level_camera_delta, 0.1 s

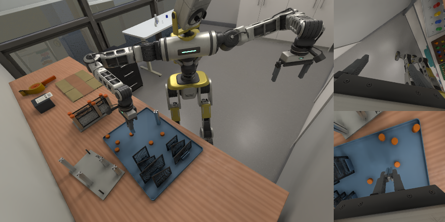R -283 625 544, -13 99 -11, -64 0 77, 19. L 501 482 634, 0 100 0, -100 0 -2, 110. Base. Camera 1551, -9 70 71, 99 13 0

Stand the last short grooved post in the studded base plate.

R448491480500492500481 L500500500 B500500500
